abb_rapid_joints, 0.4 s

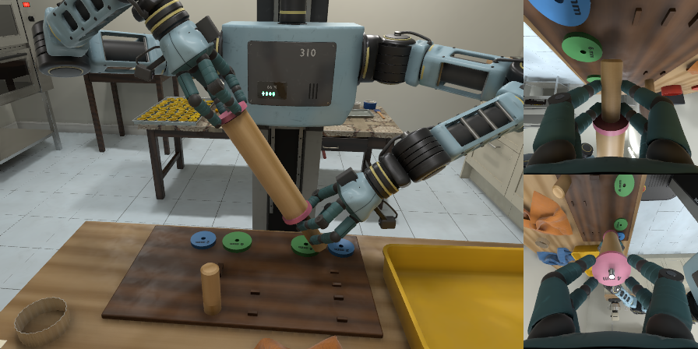R joints 97 57 -69 114 120 -83 -116, 406 -101 307, 1 55 -83, -100 3 1, 41, tips 19 -27 131, 19 30 131, -19 29 131, -19 -27 131. L joints 84 57 -102 117 -63 38 38, 408 42 93, -1 -75 -66, 100 -1 0, 20, tips 19 19 130, 19 -17 131, -19 -18 131, -19 19 131. Torso joints 629. Base. Camera 943 -13 457, -89 -6 -44, -7 100 1
T_ROB_R: MoveAbsJ [96.8,56.7,-69.1,113.5,120.2,-82.6,-115.9], vmax, fine, tool0;
T_ROB_R: g_MoveTo 41.2;
T_ROB_R: Set_thumb [18.8,-27.4,130.8];
T_ROB_R: Set_index [18.6,30.0,131.1];
T_ROB_R: Set_middle [-18.6,29.0,131.2];
T_ROB_R: Set_ring [-18.6,-26.9,131.1];
T_ROB_L: MoveAbsJ [84.3,57.4,-101.9,116.8,-63.2,37.7,38.1], vmax, fine, tool0;
T_ROB_L: g_MoveTo 20.2;
T_ROB_L: Set_thumb [18.6,18.9,130.4];
T_ROB_L: Set_index [18.6,-17.5,130.7];
T_ROB_L: Set_middle [-18.6,-17.5,130.9];
T_ROB_L: Set_ring [-18.6,18.5,130.7];
Set_torso [629.3];
Set_base [0.0,0.0,0.0];

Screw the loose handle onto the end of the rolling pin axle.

T_ROB_R: MoveAbsJ [99.5,55.4,-68.5,110.5,120.9,-88.1,-116.1], vmax, fine, tool0;
T_ROB_R: g_MoveTo 48.7;
T_ROB_R: Set_thumb [18.8,-32.1,131.0];
T_ROB_R: Set_index [18.6,34.4,131.3];
T_ROB_R: Set_middle [-18.6,33.3,131.4];
T_ROB_R: Set_ring [-18.6,-31.5,131.3];
T_ROB_L: MoveAbsJ [84.0,57.7,-101.7,116.9,-62.7,37.7,37.6], vmax, fine, tool0;
T_ROB_L: g_MoveTo 5.3;
T_ROB_L: Set_thumb [18.6,-7.1,119.4];
T_ROB_L: Set_index [18.6,24.5,100.7];
T_ROB_L: Set_middle [-18.6,25.0,99.7];
T_ROB_L: Set_ring [-18.6,-25.5,96.7];
Set_base [-0.1,-0.2,0.0];
